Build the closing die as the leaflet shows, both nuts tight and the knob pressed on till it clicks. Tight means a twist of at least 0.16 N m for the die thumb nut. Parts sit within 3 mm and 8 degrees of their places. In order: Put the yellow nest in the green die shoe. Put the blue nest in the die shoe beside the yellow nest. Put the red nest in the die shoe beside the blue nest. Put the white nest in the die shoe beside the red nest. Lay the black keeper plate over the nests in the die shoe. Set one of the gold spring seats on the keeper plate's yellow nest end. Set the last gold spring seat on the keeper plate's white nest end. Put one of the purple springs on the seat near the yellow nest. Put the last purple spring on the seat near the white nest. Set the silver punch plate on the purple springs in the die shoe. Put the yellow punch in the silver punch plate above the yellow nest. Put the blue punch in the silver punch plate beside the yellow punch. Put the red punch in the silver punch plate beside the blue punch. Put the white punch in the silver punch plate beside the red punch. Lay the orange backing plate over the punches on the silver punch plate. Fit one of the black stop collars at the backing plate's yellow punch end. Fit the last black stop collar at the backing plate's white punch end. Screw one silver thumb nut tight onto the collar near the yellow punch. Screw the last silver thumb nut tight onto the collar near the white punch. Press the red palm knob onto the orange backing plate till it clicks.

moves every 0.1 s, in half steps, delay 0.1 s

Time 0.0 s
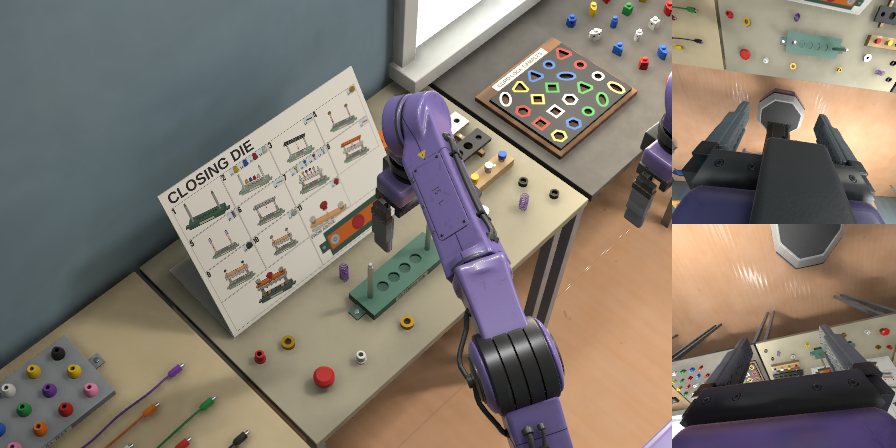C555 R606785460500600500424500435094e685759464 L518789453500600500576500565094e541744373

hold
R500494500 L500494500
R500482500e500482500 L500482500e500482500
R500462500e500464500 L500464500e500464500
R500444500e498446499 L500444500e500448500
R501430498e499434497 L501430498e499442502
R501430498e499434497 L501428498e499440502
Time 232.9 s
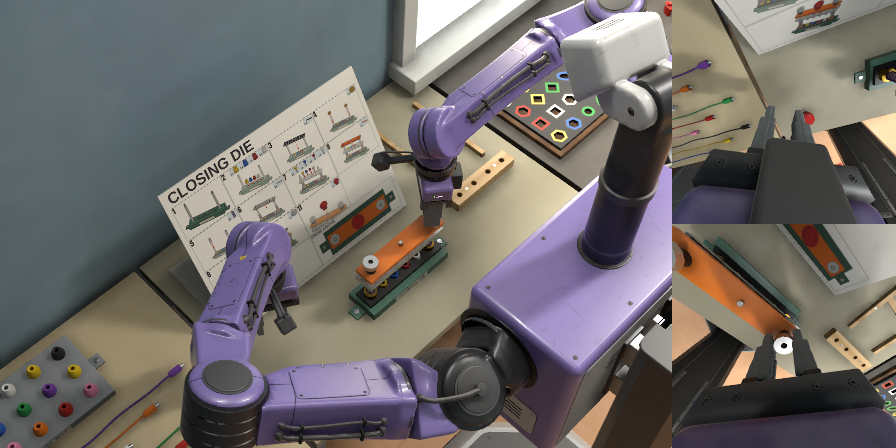C555 R530846499500600500502500600026e600766538 L463845445500600500597500524026e460757368

R499500502500652500500
R500500500500658500500e491462490
R500500500500660500500
R500500500500662500500e489460486
R500500500500662500500
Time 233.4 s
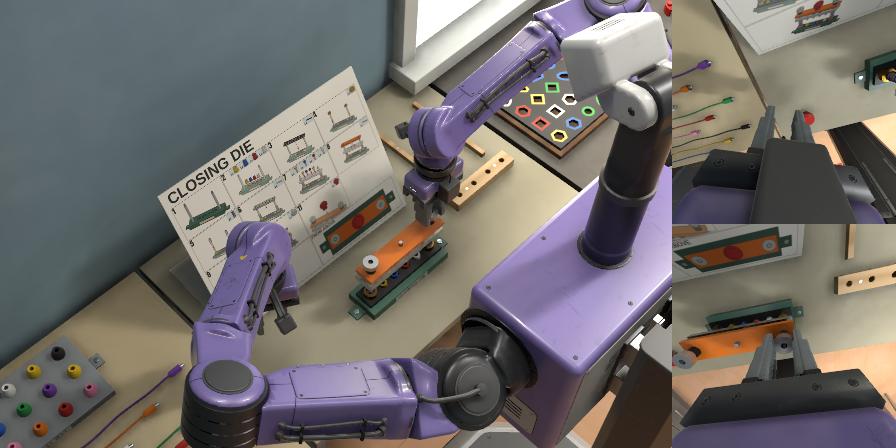C555 R530846499500600500586500552026e598758536 L463845445500600500597500524026e460757368

R500500500500662500500
R500500500500662500500e484452478
R500500500500662500500
R500500500500662500500e483452473
R500500500500660500500
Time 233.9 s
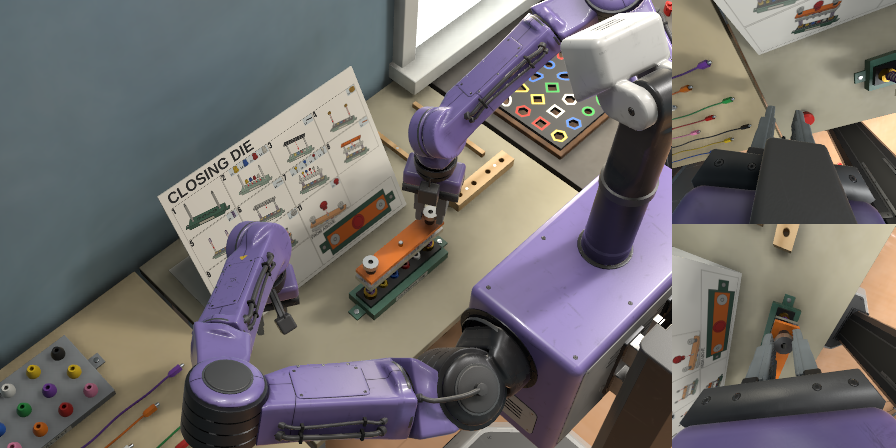C555 R530846499500600500587500451026e595749531 L463845445500600500597500524026e460757368

R500500500500662500500e479448464
R498502499500662500500
R498502499500662500500e475446456
R497502501500662500500
R497502501500662500500e472448449
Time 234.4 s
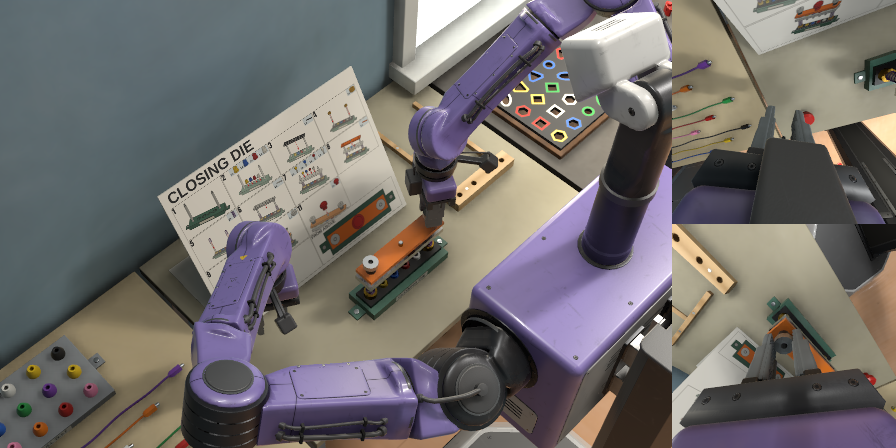C555 R530846499500600500501500400026e591738524 L463845445500600500597500524026e460757368

R497502501500662500500
R497502501500660500500
R499502502500660500500e467450431
R499502502500662500500
R499502502500662500500e467460426
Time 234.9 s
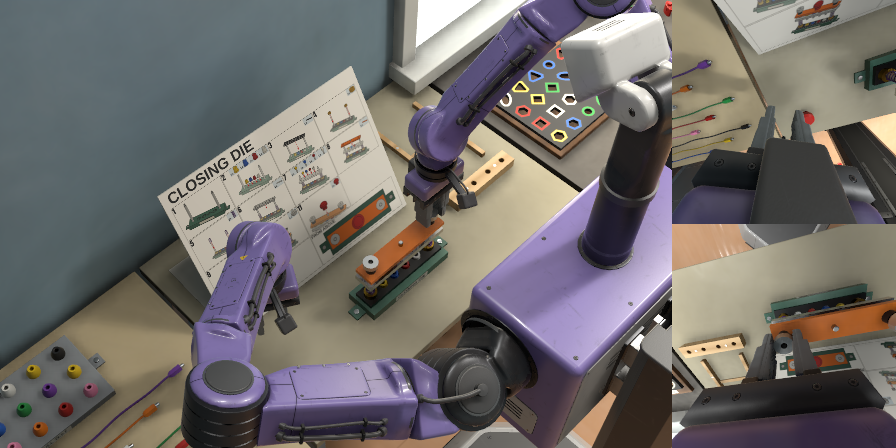C555 R530846499500600500414500449026e585728512 L463845445500600500597500524026e460757368

R499502502500662500500
R499502502500662500500
R499502502500662500500e468474425
R499502502500662500500
R499502502501660498500
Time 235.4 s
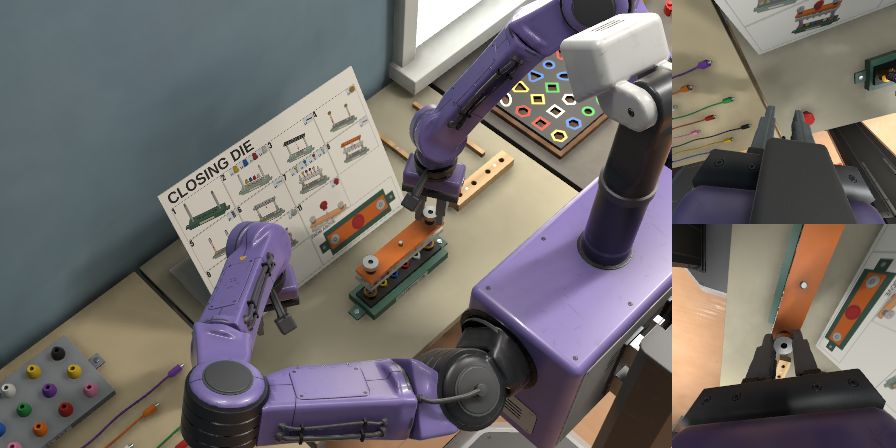C555 R530846499500600500413500550026e579722498 L463845445500600500597500524026e460757368

R499502502501660498500
R499502502501652498500e473492431
R499502502501614498500
R499502502500568500500
R500502500500530500500
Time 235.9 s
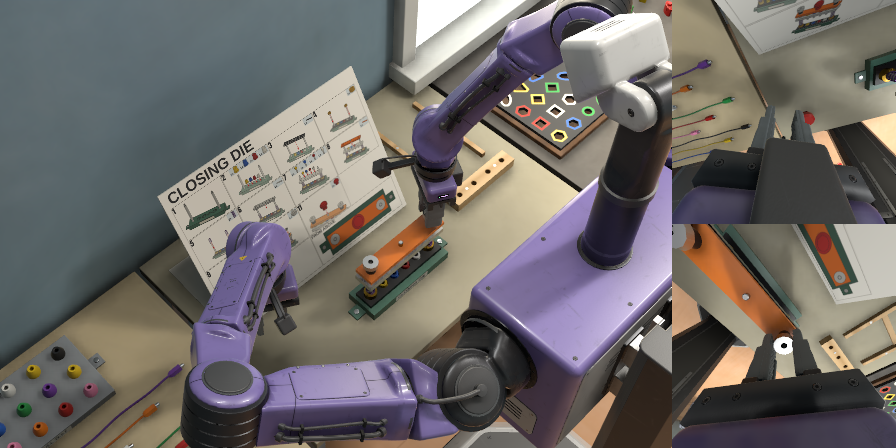C555 R530846499500600500483500599026e574721486 L463845444500600500597500524026e460757368

hold
hold
hold
R500502500500498500510
hold
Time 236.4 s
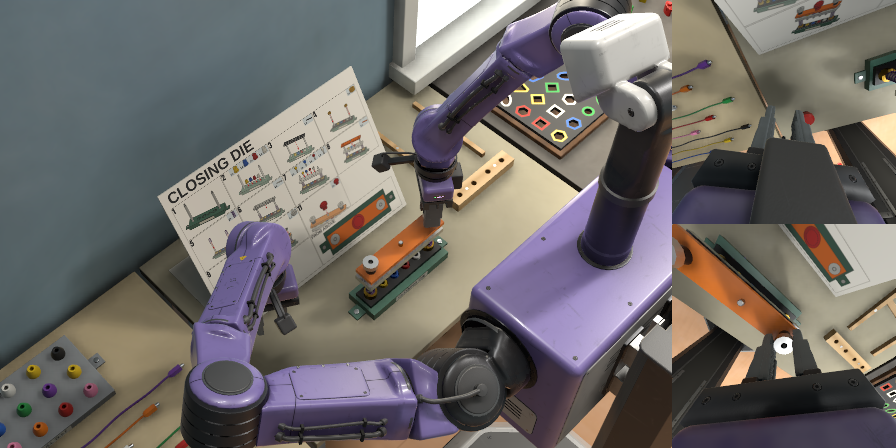C555 R530846499500600500488500599030e574721485 L463845445500600500597500524026e460757368

hold
hold
R502498501500492500500
R502498501500452500500
R502500501500406500500
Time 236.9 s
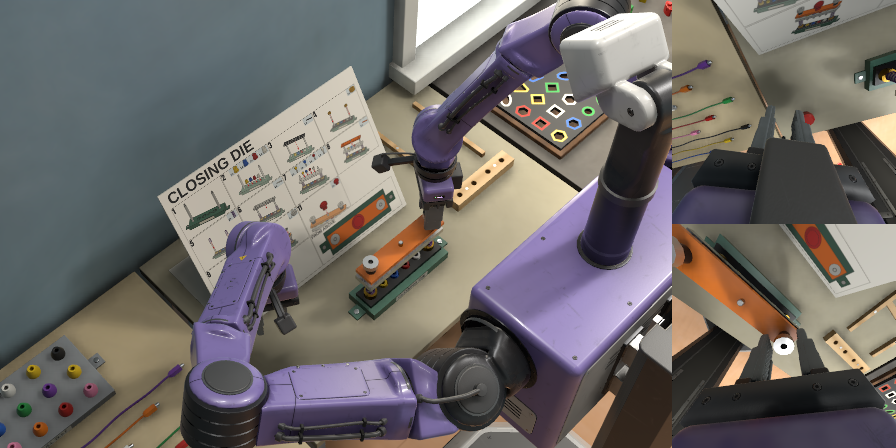C555 R530846499500600500483500599036e574721486 L463845445500600500597500524026e460757368

R500500500500366500500e522508560
R500500500500346500500
R500500500500338500500e529516578
R500500500500336500500
R500500500500334500500e532526582
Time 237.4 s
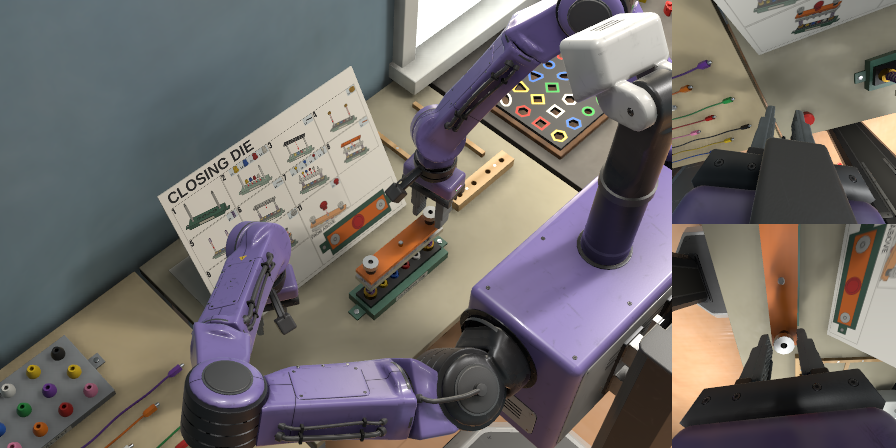C555 R530846499500600500410500544036e579723498 L463845445500600500597500524026e460757368

R499500502500334500500
R499500502500334500500e536538583
R499500502500336500500
R500500500499336502500e537550580
R500500500499336502500
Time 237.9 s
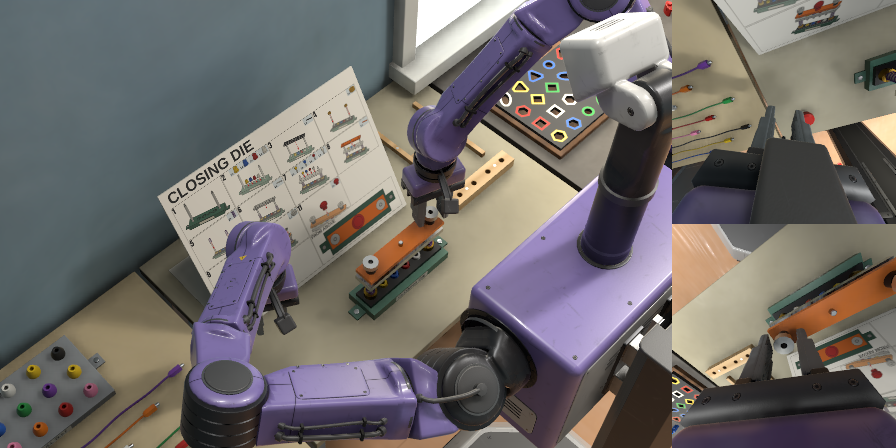C555 R530846499500600500419500441036e585729513 L463845445500600500597500524026e460757368

R500500500499336502500e537558571
R499500502502334501500
R499500502502334501500e531560559
R499500502502334501500
R500500500500336500500e527560549
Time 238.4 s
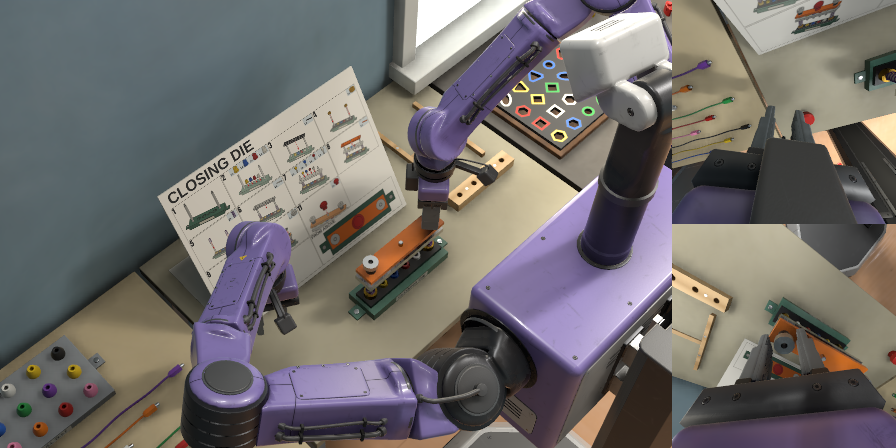C555 R530846499500600500514500401036e591740525 L463845445500600500597500524026e460757368

R500500500500336500500
R500500500500336500500e521556536
R500500500500334500500
R500500500500334500500e521556531
R502500501500334500500
